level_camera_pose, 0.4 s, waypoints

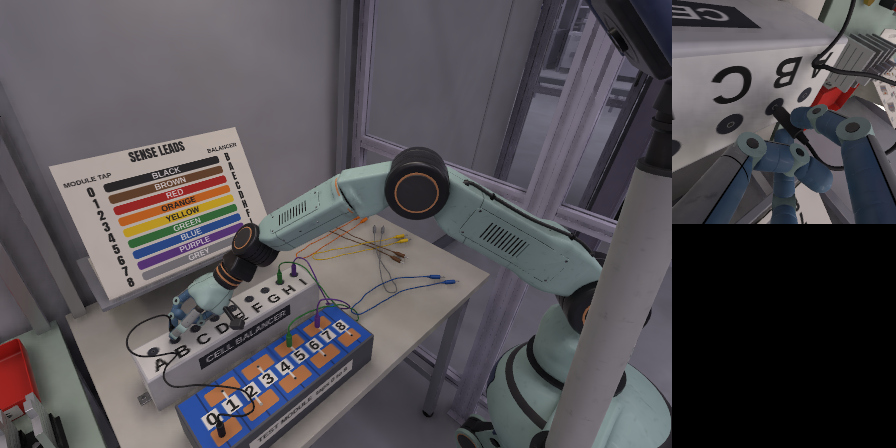R -318 616 527, -66 68 -30, -62 -73 -29, 21, tips 0 28 101, 12 8 146, -12 7 145. Base. Camera 742, 2 54 84, 100 -3 0
R420654382434568470438427471021t500500500i500500500m500500500 B500500500

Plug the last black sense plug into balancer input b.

R420654382434568470438427471034t500500499i508505500m492505500
